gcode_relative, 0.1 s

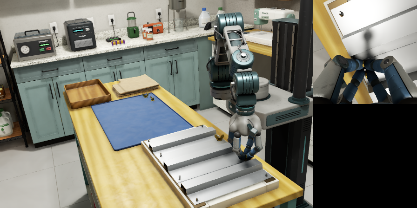R 380 374 57, 0 0 -100, 41 -91 0, 10, tips 0 -14 157, 13 0 157, 0 15 157, -13 0 156. Base. Camera 953 1156 650, -30 -88 -37, -93 36 -9

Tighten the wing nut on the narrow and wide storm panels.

G91 G1 X-0.1 Y0.4 Z0.1 A0.0 B0.0 C-3.0 S0.0
